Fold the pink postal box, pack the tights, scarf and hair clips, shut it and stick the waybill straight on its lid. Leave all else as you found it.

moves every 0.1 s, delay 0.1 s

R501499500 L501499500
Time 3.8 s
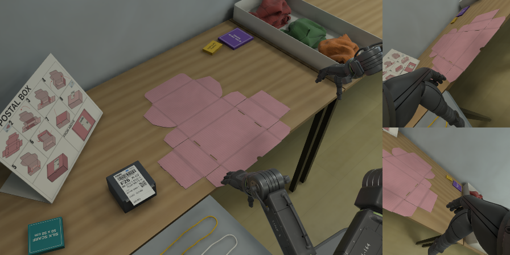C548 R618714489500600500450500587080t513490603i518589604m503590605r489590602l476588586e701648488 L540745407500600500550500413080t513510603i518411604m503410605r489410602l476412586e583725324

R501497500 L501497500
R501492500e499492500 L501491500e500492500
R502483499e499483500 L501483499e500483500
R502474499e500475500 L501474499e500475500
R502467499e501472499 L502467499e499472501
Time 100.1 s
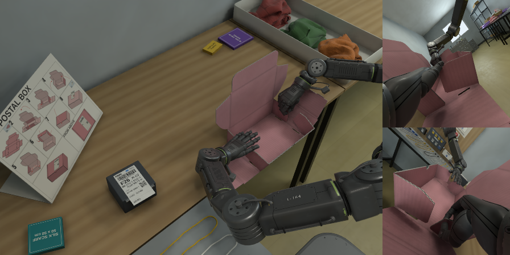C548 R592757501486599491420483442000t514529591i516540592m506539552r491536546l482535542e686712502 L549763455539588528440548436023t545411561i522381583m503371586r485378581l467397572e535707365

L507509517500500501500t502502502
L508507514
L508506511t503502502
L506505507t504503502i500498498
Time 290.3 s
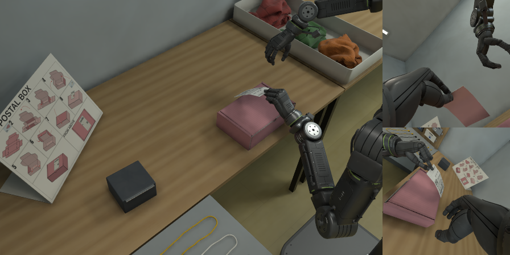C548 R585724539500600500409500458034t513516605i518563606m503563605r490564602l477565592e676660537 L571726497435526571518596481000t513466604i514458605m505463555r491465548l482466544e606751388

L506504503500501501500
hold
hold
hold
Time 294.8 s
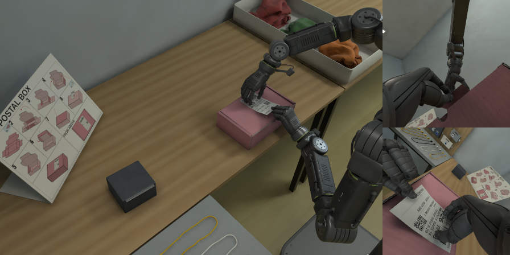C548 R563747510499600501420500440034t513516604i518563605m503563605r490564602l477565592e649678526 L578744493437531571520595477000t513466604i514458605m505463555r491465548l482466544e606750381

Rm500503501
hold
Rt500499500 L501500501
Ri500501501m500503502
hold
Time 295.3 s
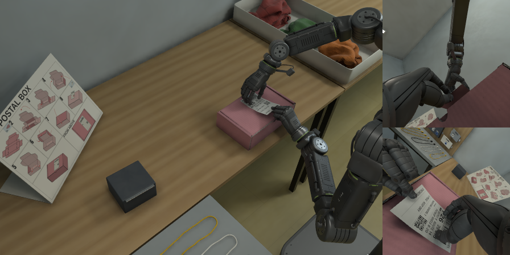C548 R563747510499600501420500440035t513516604i517563605m503563605r490564602l477565592e649678526 L578744493437531571520595477000t513466604i514458605m505463555r491465548l482466544e607750382

hold
L500498501t501496499i500503499
Ri501501500 L500497501t499500500i500499500
L499495500t500501500
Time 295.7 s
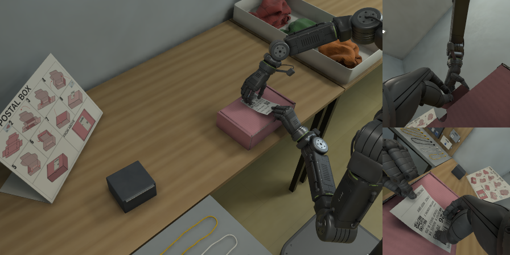C548 R563747510499600500420499440034t513515604i517563606m503562605r490564602l477565592e649678526 L578744494437531571520595477000t513467604i514457605m505463555r491465548l482466544e607751382

Ri501502500 L500495500t500502500i500498500
Rm500504502 L500496500t500502500i499497501
Lt500502500i499495501
L502498497t500508499i498487500m500500503r500501502l500501502
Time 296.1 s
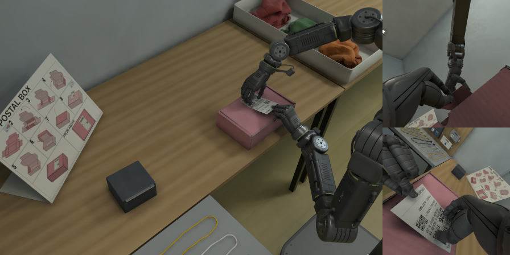C548 R562747510499600500420499440035t513515604i518563605m504563605r490564602l477565592e649678526 L578742494437531571520595477000t512470605i514457605m505463555r491465548l482466544e607751382

Rt499499501m500505502 L505499494t500515499i498482500m500500505r501502503l500501503e500498495
Ri500501500 L507498491t501515499i499486500m500500505r500501505e501498492
Rm499505502 L511498488t500510498i500493499m500500504e502497490
Ri499500500 L515496484r500500502l501500501
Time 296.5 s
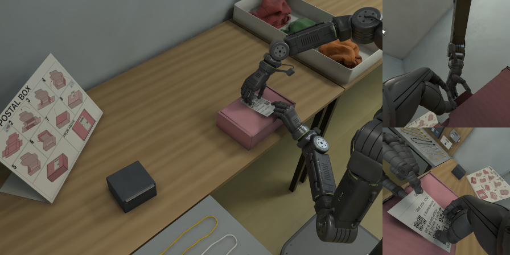C548 R563747510499600500420499440036t514515605i518564605m504563605r490564602l477565592e649677526 L578742493436530571520595477019t513484604i512441606m505463560r492466552l481467547e607750380

Rt497500500i499499500 L518495480r500500502l501500501
Rt496500500i500499500 L515495483t499503500m500500501l500500501
Rt496500500 Lt500495501r500500502l500500501
R501508501499499499500t496500500 Lt500493501l500500501
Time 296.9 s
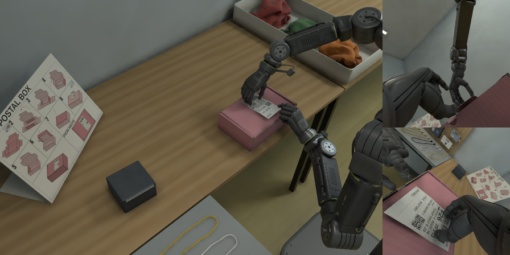C548 R563747510499600501420500440035t515515605i518564605m503564605r490564602l477565592e649678526 L583740487437531571520595477023t513488603i513441605m505463562r492466554l482467548e609749375

Rt495500500 Lt500493501l500500501
Ll500500501
Rt494500500
Ll501500501
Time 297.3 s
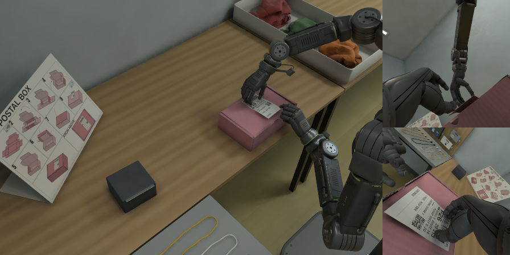C548 R563747510499600500420499440035t515516605i518564605m503564605r490564602l477565592e649678526 L584740487437531571520595477016t513481604i513441605m505463562r492466555l482467549e609749375

hold
Rt493499499m501503502 L499501501
hold
hold
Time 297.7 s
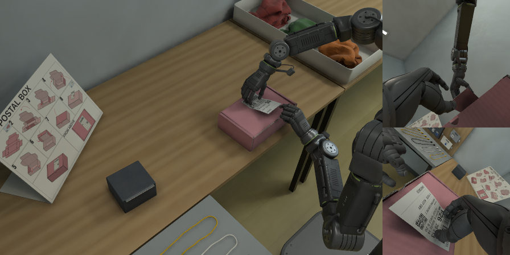C548 R563747510499600500420499440035t513515605i518564605m503564605r490564602l477565592e649678526 L584740487437531571520595477016t513480605i513441605m505463562r492466555l482467550e609749375

hold
Rt497500500
hold
Rt498500500
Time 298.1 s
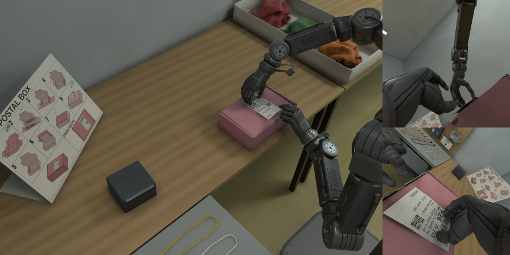C548 R563747510499600500420499440035t511515604i518563605m504564605r490564602l477565592e649678526 L583740487437531571520595477016t513480605i513441605m505463562r492466555l482467550e609749375

hold
R501500500 L493496493
R501486500t499500501m500503502 L479488479
R507479493e506479504 L464483467499501499500e490491480
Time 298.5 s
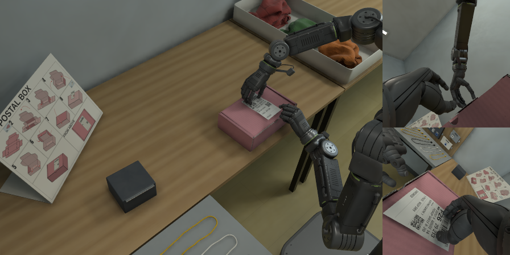C548 R563747510499600500420499440036t509515604i518563605m504564606r490564602l477565592e649678526 L582740486437531571520595477016t513480605i513441605m505463562r492466555l482467550e608748373

R518481480t503500500m500501500e512472508 L455482459497503498500e467476456
R524493475501499500500m500498499 L451483456496506498500e456467451
R520508480500499500500m500497499 L449484456495508497500e448456450
R510517490t501500500m500498499 L448486458495508496500e449450452
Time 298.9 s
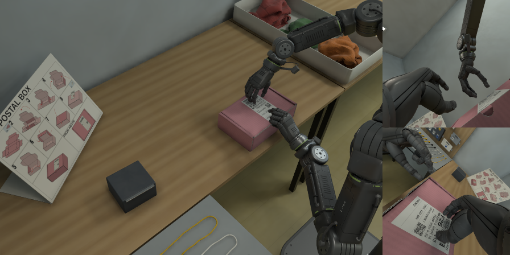C548 R567742505499600501420500439036t512515604i518563605m504565606r490564602l477565592e653670528 L568735474441535573521594473016t513480605i513441605m505463562r492466555l482467550e596739358

R504518497 L447487459494508496500e451443454
R502513499 L447487459494508496500
L447486458494508496500
R502496500 L447485458494508496500
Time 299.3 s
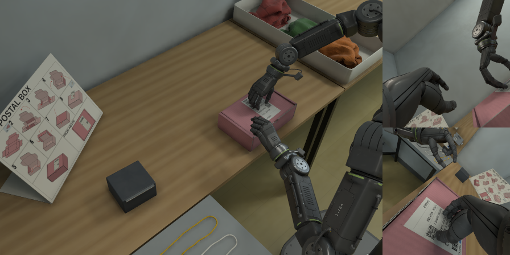C548 R569747504500600500421500439035t512515604i518563605m504563605r490564602l477565592e653673528 L551731460450542576523591464016t513480605i513441605m505463562r492466555l482467550e581719343

R502483500 L447486459494508496500e472427474
R506478495t501500500 L456488468495507497500e486448482
R516482485 L473492480
R520497480
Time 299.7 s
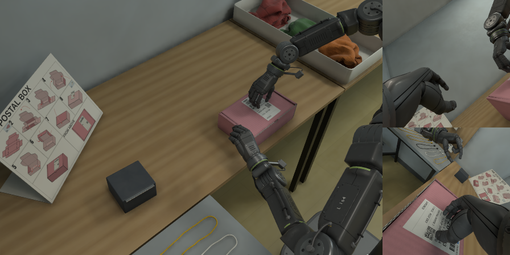C548 R569743503500600500421500439035t513515604i518563605m504564605r490564602l477565592e654668529 L535727448459549577523587457016t513480605i513441605m505463562r492466555l482467550e574699336

R516510484
R508517492
R503518497 L500500499
R502513500
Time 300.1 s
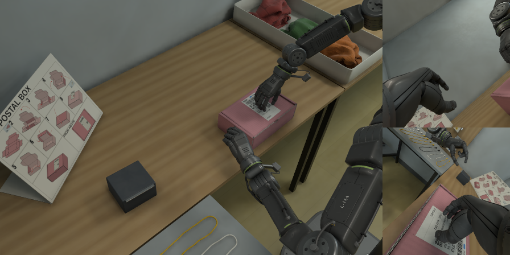C548 R574745498500600500421500439035t513515604i518563605m504564605r490564602l477565592e655668530 L533727447460550577523587456016t513480605i513441605m505463562r492466555l482467550e574699335

R502507500
R502496500
R502484500e501487499
R506478495
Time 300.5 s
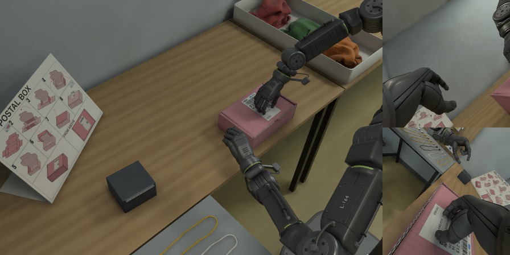C548 R574747498500600500421500439035t513515604i518563605m504564605r490564602l477565592e655668530 L533727446460550577523587456016t513480605i513441605m505463562r492466555l482467550e574699335

R515483485
R519496481
R515510485
R508517492
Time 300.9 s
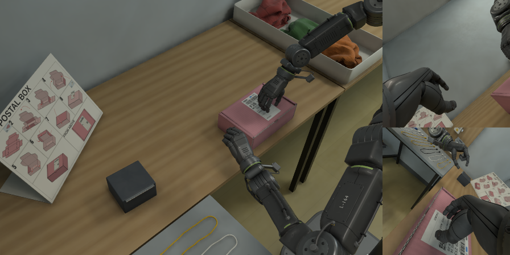C548 R577742494499600500421500439035t513515604i518563605m504564605r490564602l477565592e656662529 L533727446460549577523587456016t513480605i513441605m505463562r492466555l482467550e574699335

R503518497
R502513500
hold
R502496500
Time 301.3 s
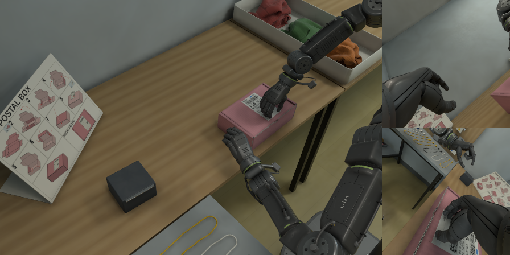C548 R578747493499600500421500439035t513515604i518563605m504563605r490564602l477565592e655664529 L533727447460550577523587456016t513480605i513441605m505463562r492466555l482467550e574699335

R502483500
R504469504500502500500m500499500e509479501
R508457510500504501500e518469503
R517457520499509503500e530467507
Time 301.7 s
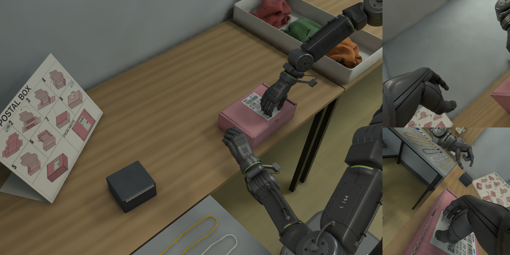C548 R579742494499600500420500440035t513516604i518563605m504563605r490564602l477565592e658659530 L533727447460550577523587456016t513480605i513441605m505463562r492466555l482467550e574699335

R527465532498514504500e540469510
R535474540497518505500e549473512
R540480545497519506500e553475510 L501499500
R541482546497520506500
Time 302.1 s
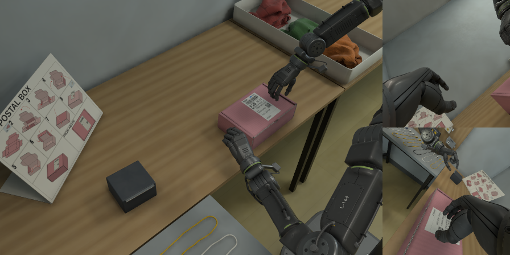C548 R587731504495600499412495453035t513516604i518563605m504563605r490564602l477565592e673649533 L533727447460549577523587456016t513480605i513441605m505463562r492466555l482467550e574699335

R541482546497521506500
R541482546497521506500
R541482546497521506500
R535486538498517505500
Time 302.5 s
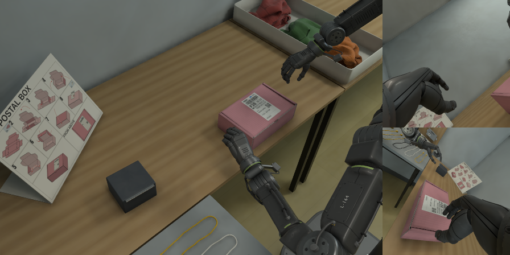C548 R599725519487599497404486475035t513516604i518563605m504563605r490564602l477565592e690643534 L533727446460549577523587456016t513480605i513441605m505463562r492466555l482467550e574699335

R523491524499511503500
hold
hold
hold
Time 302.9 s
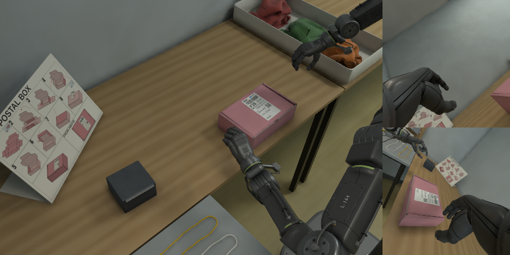C548 R606722527482598498402482487035t513516604i518563605m504563605r490564602l477565592e697641533 L533727447459550577523587456016t513480605i513441605m505463562r492466555l482467550e574699335

hold
hold
hold
R502500500 L502499499
R502500501 L503498499
